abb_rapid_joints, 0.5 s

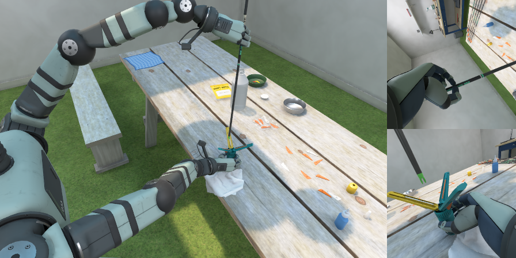R joints 79 -12 52 41 17 44 36, 717 74 811, 70 60 -39, 65 -76 0, 30, tips 13 16 105, 18 58 105, 3 59 105, -11 55 102. L joints 138 2 34 43 12 -34 -92, 723 72 1273, 78 22 -58, -31 95 -5, 0, tips 15 -27 91, 17 -42 91, 5 -37 57, -9 -35 50. Torso joints 672. Camera 264 -516 1571, 33 69 -64, 89 -46 -3
T_ROB_R: MoveAbsJ [78.7,-12.4,51.6,40.9,17.4,44.0,36.3], vmax, fine, tool0;
T_ROB_R: g_MoveTo 30.3;
T_ROB_R: Set_thumb [13.1,15.8,104.8];
T_ROB_R: Set_index [17.6,58.4,105.5];
T_ROB_R: Set_middle [3.4,59.0,104.9];
T_ROB_R: Set_ring [-10.6,55.3,102.3];
T_ROB_L: MoveAbsJ [138.3,2.0,34.4,42.9,12.1,-34.5,-92.5], vmax, fine, tool0;
T_ROB_L: g_MoveTo 0.2;
T_ROB_L: Set_thumb [14.8,-26.6,91.2];
T_ROB_L: Set_index [16.9,-41.8,91.5];
T_ROB_L: Set_middle [5.5,-36.9,56.6];
T_ROB_L: Set_ring [-8.7,-34.6,50.2];
Set_torso [672.0];

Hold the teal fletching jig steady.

T_ROB_R: MoveAbsJ [78.5,-12.5,51.5,40.5,17.3,43.8,36.2], vmax, fine, tool0;
T_ROB_R: g_MoveTo 15.7;
T_ROB_R: Set_thumb [10.8,28.9,102.1];
T_ROB_R: Set_index [17.7,52.0,103.5];
T_ROB_R: Set_middle [3.5,56.0,104.2];
T_ROB_R: Set_ring [-10.5,52.9,101.7];
T_ROB_L: MoveAbsJ [136.9,1.6,34.3,43.2,11.5,-32.7,-92.3], vmax, fine, tool0;
T_ROB_L: g_MoveTo 0.0;
T_ROB_L: Set_thumb [15.1,-29.6,90.3];
T_ROB_L: Set_index [17.1,-38.2,89.2];
T_ROB_L: Set_middle [5.5,-36.9,56.2];
T_ROB_L: Set_ring [-8.7,-35.1,49.8];
